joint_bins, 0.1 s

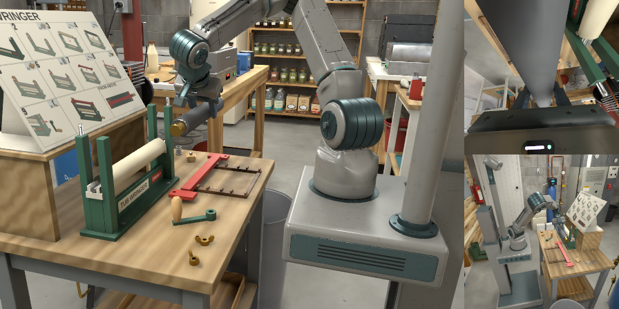R joints -123 -40 -91 126 -70 95 -26, 439 -67 217, 7 -63 -77, 100 0 9, 44. Torso joints 465. Base. Camera 92 895 461, 25 -91 -34, -96 -27 2

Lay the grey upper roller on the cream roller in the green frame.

115 131 125 114 130 132 128 82 128 128 128 128
